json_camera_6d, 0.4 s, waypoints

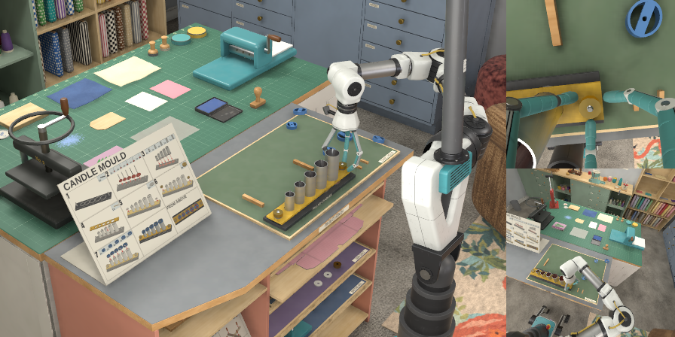R 287 -10 2497, 0 84 55, 97 -13 21, 40, tips 0 -26 199, 23 13 199, -23 13 199. Base. Camera 2275, 1 -83 -55
{"arm": {"position": [0.287, -0.010, 2.497], "rotation": [-0.243, -0.531, 0.811, 0.970, -0.131, 0.205], "gripper": 0.040, "thumb": [0.000, -0.026, 0.199], "index": [0.023, 0.013, 0.199], "middle": [-0.023, 0.013, 0.199]}, "base": [0.000, 0.000, 0.000]}

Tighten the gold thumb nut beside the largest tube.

{"arm": {"position": [0.287, -0.011, 2.497], "rotation": [-0.243, -0.532, 0.811, 0.970, -0.132, 0.205], "gripper": 0.031, "thumb": [0.000, -0.022, 0.199], "index": [0.020, 0.011, 0.199], "middle": [-0.019, 0.011, 0.199]}, "base": [0.000, 0.000, 0.000]}
